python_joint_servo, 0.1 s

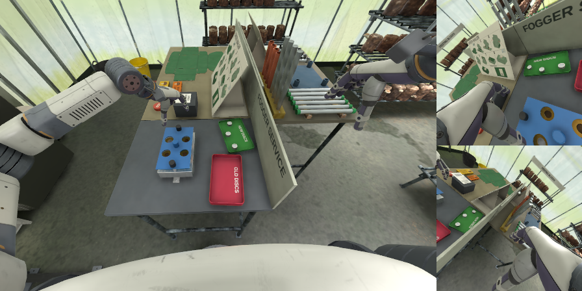R joints 98 89 -63 132 -92 89 -137, 398 -345 311, 0 0 -100, 100 0 0, 96, tips 15 -12 123, 21 106 124, 4 106 125, -13 107 122, -28 104 102. L joints 76 41 -71 97 73 -64 12, 603 110 154, 0 0 -100, -73 68 0, 96, tips 15 10 124, 23 -102 125, 6 -104 125, -10 -40 66, -22 -39 60. Torso joints 632. Base. Head -6 52. Camera 125 -8 556, 61 -6 -79, -10 -99 0
right.servo_j([1.716, 1.554, -1.108, 2.312, -1.602, 1.548, -2.385])
right.gripper.move(0.096)
right.move_thumb(0.015, -0.012, 0.123)
right.move_index(0.021, 0.106, 0.124)
right.move_middle(0.004, 0.106, 0.125)
right.move_ring(-0.013, 0.107, 0.122)
right.move_little(-0.028, 0.104, 0.102)
left.servo_j([1.318, 0.715, -1.232, 1.695, 1.277, -1.124, 0.202])
left.gripper.move(0.096)
left.move_thumb(0.015, 0.010, 0.124)
left.move_index(0.023, -0.102, 0.125)
left.move_middle(0.006, -0.104, 0.125)
left.move_ring(-0.010, -0.040, 0.066)
left.move_little(-0.022, -0.039, 0.060)
torso.move(0.632)
base.move(0.000, 0.000, 0.000)
head.move(-0.102, 0.909)

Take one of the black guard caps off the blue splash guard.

right.servo_j([1.716, 1.553, -1.108, 2.311, -1.603, 1.549, -2.385])
left.servo_j([1.290, 0.715, -1.240, 1.692, 1.255, -1.098, 0.200])
left.gripper.move(0.075)
left.move_thumb(0.015, -0.003, 0.125)
left.move_index(0.024, -0.089, 0.125)
left.move_middle(0.006, -0.092, 0.125)
left.move_little(-0.021, -0.039, 0.060)
